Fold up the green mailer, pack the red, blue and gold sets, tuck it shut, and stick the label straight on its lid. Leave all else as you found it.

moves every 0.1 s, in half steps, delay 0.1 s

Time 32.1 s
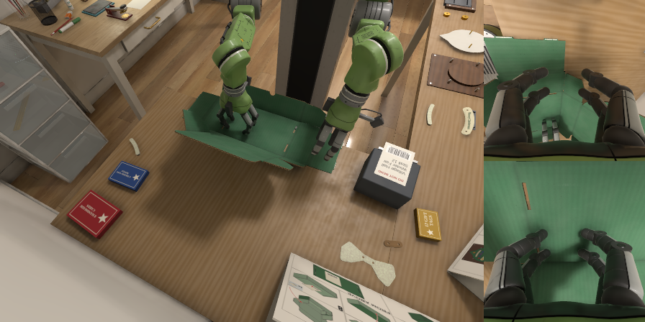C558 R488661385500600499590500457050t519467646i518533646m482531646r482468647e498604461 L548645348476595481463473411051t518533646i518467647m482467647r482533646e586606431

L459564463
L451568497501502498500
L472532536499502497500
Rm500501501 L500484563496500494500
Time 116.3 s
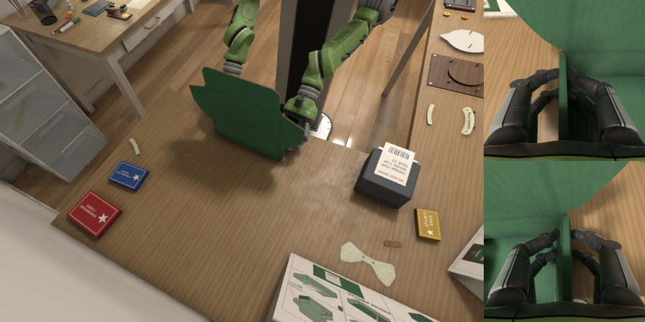C558 R475656385474571435413511547013t519488646i518516644m482518645r482481644e503606501 L524656358458559431415500552003t518507645i518487644m482488645r482508643e600610459

Rt500517492i500487495m500482493r500508497
Rt500518492i500486495m500481493r500509497
Rt500519491i500484494m500480492r500510496
Rt500520491i500483493m500479491r500511496
R500500500t500515493i500487495m500483493r500509497
R501500498t500505498i500496498m500494498r500503499
R503500499t500499500i500501500m500501500r500499500
R503502497513500501500t500499500i500501500m500501500r500498500
R504502495526500504500t500498500i500501500m500501500r500498500
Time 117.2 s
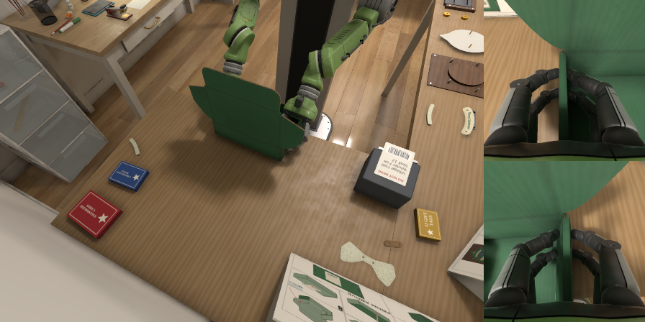C558 R475655385473571435413511547014t518487647i518517645m482519645r482481644e503606501 L524656358458559431415500552003t518507645i518487644m482488645r482508643e600610459

R508504492531502504500t500498500i500502500m500502500r500498500
R509504493533502505500t500493500i500505500m500505500r500494501
R509504493533500505500t500488500i500507501m500508501r500490502
R509502495528500505500t500491500i500507501m500508501r500489502
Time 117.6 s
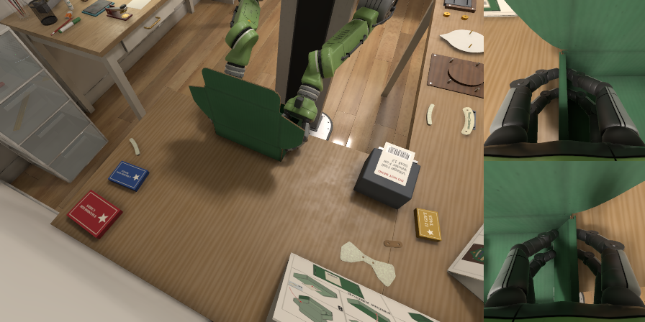C558 R476656384470582451413498549023t519484647i518523646m482523646r482477644e502605491 L524656358458559431414500552003t518506645i518487644m482488645r482508643e600610459

R506500496516500502500i500505501m500505501r500491502
Ri500503500m500500501r500494501
Ri500501500m500496500
Ri500499500
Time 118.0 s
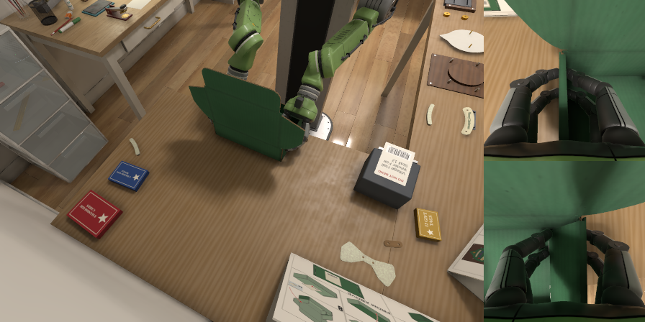C558 R477657383469587462413490548039t519475647i518530647m482529647r482465647e501604484 L524656358458559431414500552003t518506645i518487644m482488645r482508643e600610459

Ri500497500r500501500
Ri500495500r500502500
R498502499m500498500r500503500
Ri500496500r500504500
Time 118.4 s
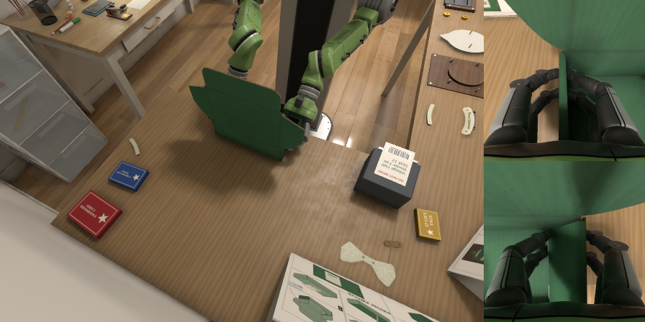C558 R477657383469587462413490548038t519475647i518528647m482527647r482463647e501604484 L524656358458559431414500552003t518506645i518487644m482488645r482508643e600610459

Ri500496500m500497500r500505500
Ri500496500r500505500
Ri500495500r500505500
Ri500495499m500498499r500505500
